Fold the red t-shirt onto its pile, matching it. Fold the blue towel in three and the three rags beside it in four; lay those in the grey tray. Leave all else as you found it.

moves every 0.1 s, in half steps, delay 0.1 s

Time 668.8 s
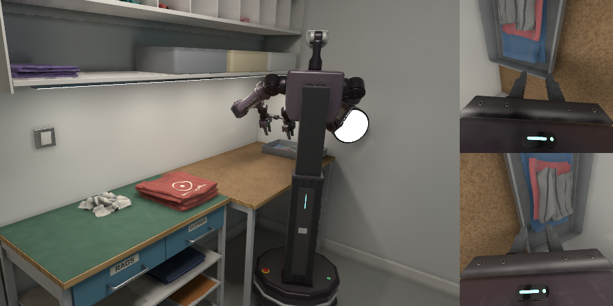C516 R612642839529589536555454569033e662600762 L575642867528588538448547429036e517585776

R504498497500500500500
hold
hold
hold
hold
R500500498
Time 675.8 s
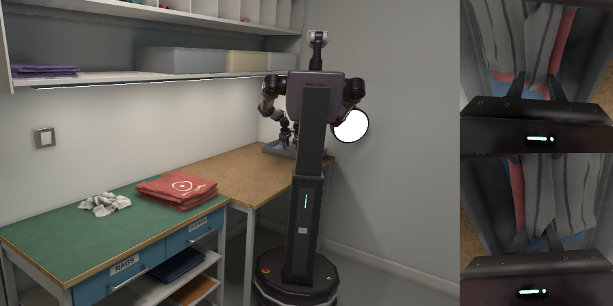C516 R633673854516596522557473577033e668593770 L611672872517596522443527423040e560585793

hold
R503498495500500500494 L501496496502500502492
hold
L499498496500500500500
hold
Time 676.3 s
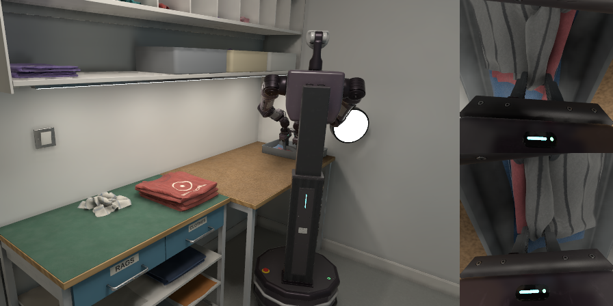C516 R633673854516596522557473577027e668593770 L611672872516596522443528423032e560586793

R502496498500500500493 L501496496500500500492
hold
hold
R501498496
R501498496500500500493 L499498496500500500492
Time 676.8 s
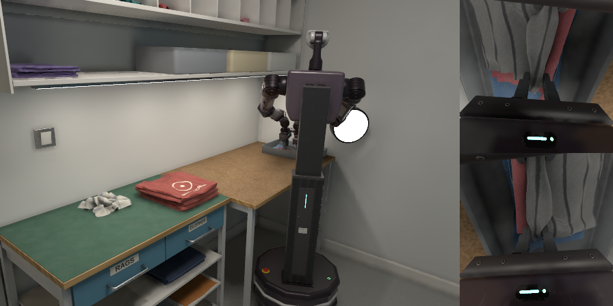C516 R633673854516596522557473577020e668593771 L611672872516596522443527423024e560586793

hold
hold
hold
R501498496502500500494 L499496496500500500493
hold
R501498496500500500500
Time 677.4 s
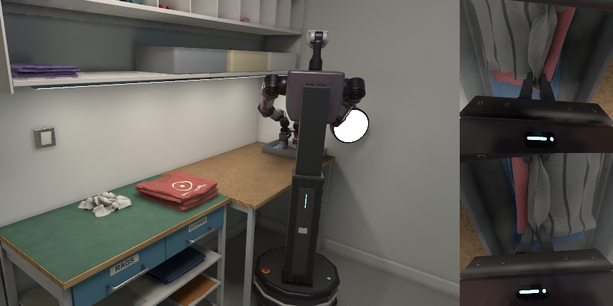C516 R633673854516596522557472577012e668593770 L611672872516596522443527423012e560585793

hold
R500498498500500500495 L501498496500500500495
hold
hold
hold
R503498495500500500496 L499496496502500500496
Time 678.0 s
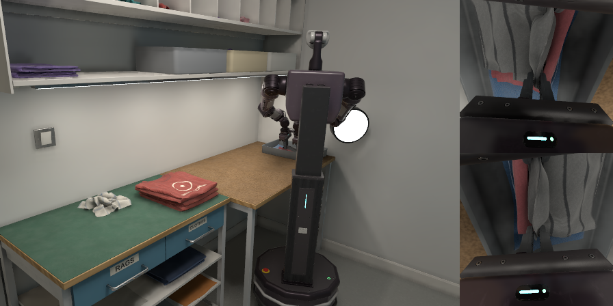C516 R632673854516596522557472577011e668593770 L611672872516596522443527423011e560585794

hold
R501498496
hold
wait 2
R502492498502500500500 L501494496
R504486499504500497500 L501488496504500497500
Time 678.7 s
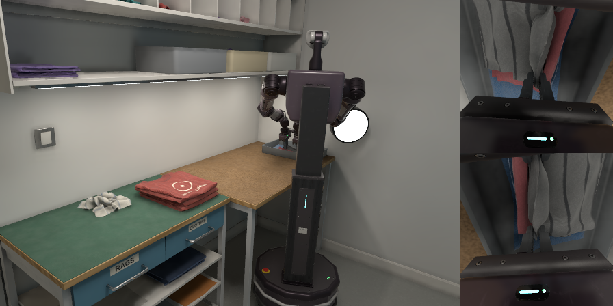C516 R633673854517596522557472577010e668593770 L611672872517596522443528423011e560586793

R506480501506500497500 L501482496505498495500
R506476501507500495500 L501478496507498495500
R507472503509500493500 L502472498509500495500
R509468505509500493500 L502472500509500493500
R507468505511500492500 L502472502511500490500
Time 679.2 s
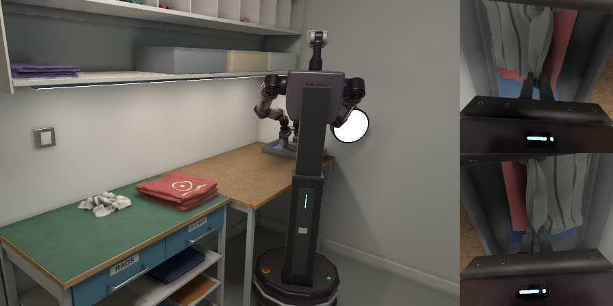C516 R634668855521594528556466576010e671594770 L611667872520594528444534424011e553588791

R507470505513500490500 L504472501513500490500
R507470503515500490500 L505470503515500490500
R507470503515500492500 L507470503515500490500
R506474501513500492500 L507474503513500492500
R504478501511500492500 L504478501509500493500
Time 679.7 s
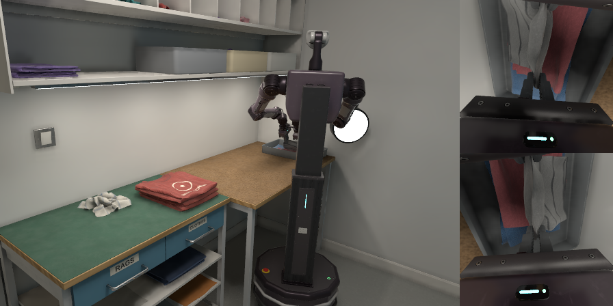C516 R635660857528588539552452571010e675594769 L612660873529588539448548429011e544591787

R504484501507500495500 L502482502507500495500
R504490499503500495500 L502488500506500497500
R502494498502500498500
hold
R502498498
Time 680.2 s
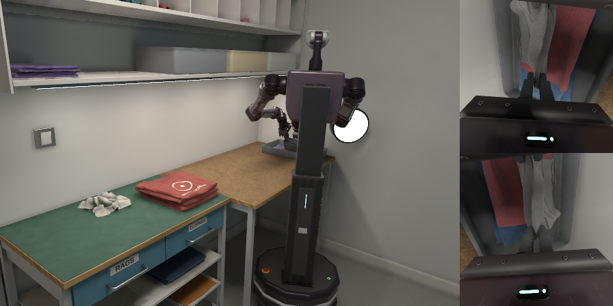C516 R636656857532584544550446568010e677594770 L613656874532584544450554432011e540592785

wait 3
L502498498
hold
hold
L502498498
hold
hold
R502490500504500497500 L502490500504500497500
R502482502508500497500 L503482504507500495500
R503474506509500495500 L501474506509500493500
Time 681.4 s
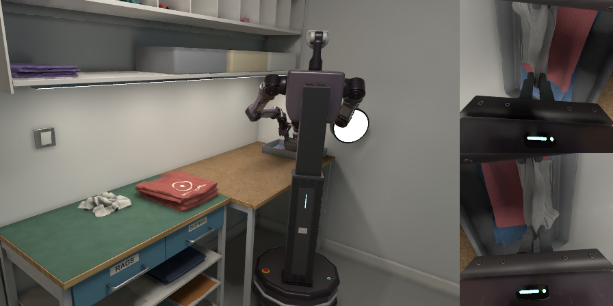C516 R636655858533583545549444567010e677593770 L613655875533583545451556433011e540592785

R503466508511500492500 L501466508511500492500
R503460510515500490500 L501460510515500490500
R504458512516500488500 L503458510516500488500
R504456512516502488500 L504456512516500488500
R502454512517500490500 L502454512517500490500
